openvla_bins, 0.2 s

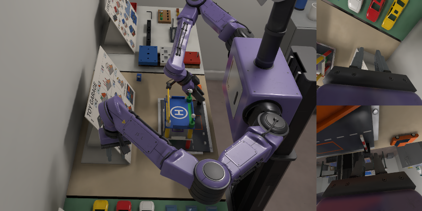R 197 -41 1500, 62 57 54, 0 -69 73, 28. L -142 166 1091, -6 72 70, -96 14 -23, 34. Base. Camera 1058, 6 -72 -69

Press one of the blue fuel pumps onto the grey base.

116 98 110 130 124 135 92 128 128 128 128 128 128 92 128 128 128
